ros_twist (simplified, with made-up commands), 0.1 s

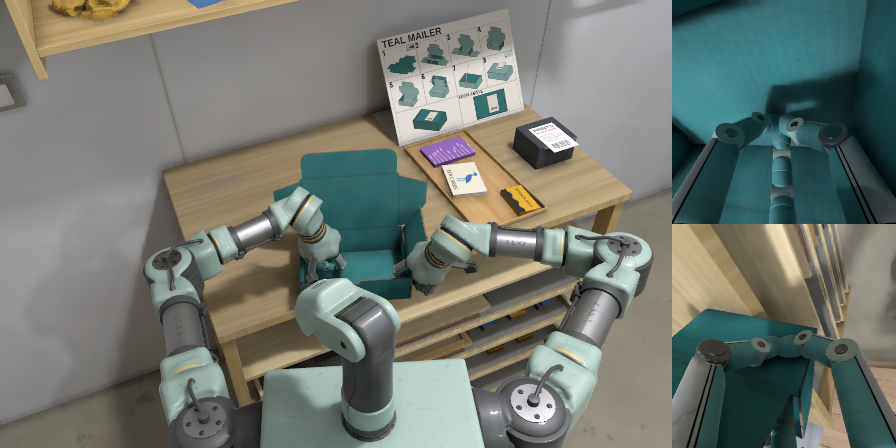R 522 -124 40, 39 28 -88, -80 58 -17, 3, tips 0 -10 141, 6 -3 138, -10 6 142. L 597 46 16, 22 -23 -95, -26 92 -28, 0, tips 0 1 144, 4 -7 146, -6 -6 147. Base. Camera -382 19 1061, 73 1 -68, -4 -100 -5

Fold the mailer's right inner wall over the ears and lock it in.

right_twist: {linear: {x: 0.000, y: -0.005, z: 0.007}, angular: {x: 0.00, y: 0.00, z: 0.00}}
right_gripper: {position: 0.011}
right_thumb: {thumb_x: 0.000, thumb_y: 0.000, thumb_z: 0.000}
right_index: {index_x: 0.000, index_y: 0.000, index_z: 0.000}
right_middle: {middle_x: 0.000, middle_y: 0.000, middle_z: 0.000}
left_twist: {linear: {x: 0.000, y: 0.000, z: 0.000}, angular: {x: 0.00, y: 0.00, z: 0.00}}
left_gripper: {position: 0.044}
left_thumb: {thumb_x: 0.000, thumb_y: 0.000, thumb_z: 0.000}
left_index: {index_x: 0.000, index_y: 0.000, index_z: 0.000}
left_middle: {middle_x: 0.000, middle_y: 0.000, middle_z: 0.000}
cmd_vel: {linear: {x: 0.000, y: 0.000}, angular: {z: 0.00}}
